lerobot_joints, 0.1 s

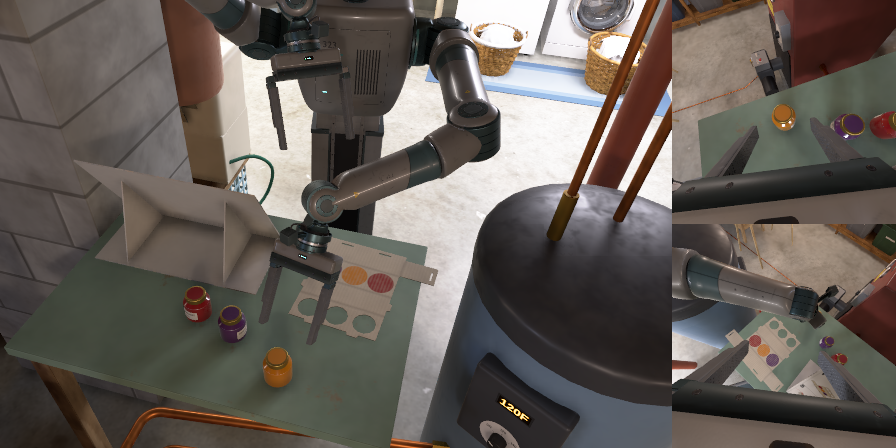R joints 141 30 -114 127 -81 59 72, 526 -64 374, 47 18 -87, 37 -93 0, 128. L joints 91 5 -104 73 68 -55 -126, 790 -100 108, 49 -22 -84, -41 -91 0, 96. Torso joints 780. Base. Camera 1425 -8 951, -75 -1 -67, -4 100 3
{"right_j1.pos": 141.4, "right_j2.pos": 29.9, "right_j3.pos": -113.7, "right_j4.pos": 126.9, "right_j5.pos": -80.9, "right_j6.pos": 58.5, "right_j7.pos": 72.5, "right_grip.pos": 100, "left_j1.pos": 91.4, "left_j2.pos": 5.4, "left_j3.pos": -103.6, "left_j4.pos": 73.4, "left_j5.pos": 68.4, "left_j6.pos": -55.5, "left_j7.pos": -126.1, "left_grip.pos": 75, "t1.pos": 780.5, "forward.pos": 0.0, "left.pos": 0.0, "turn_left.pos": 0.0}

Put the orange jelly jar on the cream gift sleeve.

{"right_j1.pos": 141.3, "right_j2.pos": 29.9, "right_j3.pos": -113.8, "right_j4.pos": 126.9, "right_j5.pos": -80.9, "right_j6.pos": 58.5, "right_j7.pos": 72.4, "right_grip.pos": 100, "left_j1.pos": 88.8, "left_j2.pos": 3.3, "left_j3.pos": -103.9, "left_j4.pos": 67.8, "left_j5.pos": 68.3, "left_j6.pos": -53.4, "left_j7.pos": -128.9, "left_grip.pos": 75, "t1.pos": 780.4, "forward.pos": 0.0, "left.pos": 0.1, "turn_left.pos": 0.0}
